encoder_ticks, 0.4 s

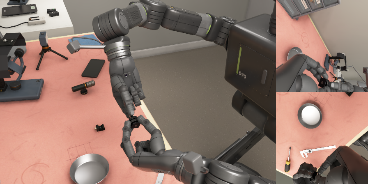R joints 116 12 -92 59 130 -72 144, 590 95 219, 8 96 -25, -10 -24 -96, 0, tips 16 37 124, 16 55 125, 6 45 62, -10 43 55, -22 42 50. L joints 73 50 -52 89 129 -41 71, 595 129 213, -8 -97 22, -84 18 51, 14, tips 15 -30 124, 24 -58 126, 6 -60 125, -10 -43 56, -22 -42 51. Torso joints 211. Camera 771 526 616, -34 -74 -58, -91 42 0
3363,2187,1007,2715,3531,1225,3683,0,16,37,124,16,55,125,6,45,62,-10,43,55,-22,42,50,2878,2621,1454,3056,3511,1581,2855,14,15,-30,124,24,-58,126,6,-60,125,-10,-43,56,-22,-42,51,211

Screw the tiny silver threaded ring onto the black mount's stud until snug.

3363,2185,1007,2713,3530,1227,3683,0,16,36,124,16,56,125,6,44,63,-10,44,55,-22,42,50,2878,2621,1454,3056,3511,1581,2855,0,18,-54,116,21,-43,120,5,-50,120,-11,-42,56,-22,-42,51,211
